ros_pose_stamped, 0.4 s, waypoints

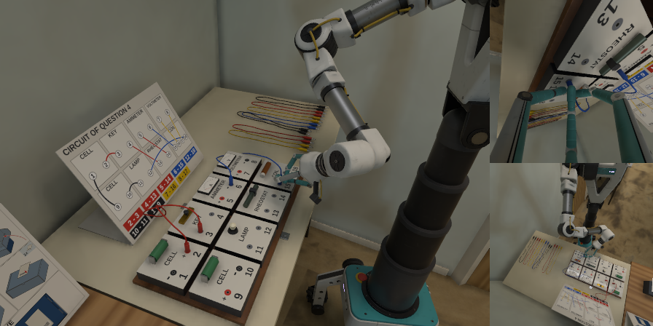R 421 -38 76, 47 -57 -67, 77 -11 63, 21, tips 0 -17 203, 9 8 196, 18 -10 178. Base. Camera 444 753 711, 9 -79 -60, -99 -12 0
pose: {position: {x: 0.4209, y: -0.0378, z: 0.0764}, orientation: {x: 0.743, y: 0.531, z: 0.028, w: 0.406}}
gripper: {position: 0.0208}
thumb: {thumb_x: 0.0000, thumb_y: -0.0173, thumb_z: 0.2028}
index: {index_x: 0.0095, index_y: 0.0077, index_z: 0.1964}
middle: {middle_x: 0.0181, middle_y: -0.0104, middle_z: 0.1782}
base: {forward: 0.0000, left: 0.0000, turn_left: 0.000}

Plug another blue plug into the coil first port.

pose: {position: {x: 0.4214, y: -0.0394, z: 0.0757}, orientation: {x: 0.744, y: 0.532, z: 0.025, w: 0.403}}
gripper: {position: 0.0000}
thumb: {thumb_x: 0.0000, thumb_y: 0.0032, thumb_z: 0.1955}
index: {index_x: 0.0025, index_y: 0.0014, index_z: 0.1937}
middle: {middle_x: 0.0179, middle_y: -0.0104, middle_z: 0.1784}
base: {forward: 0.0002, left: -0.0007, turn_left: 0.000}
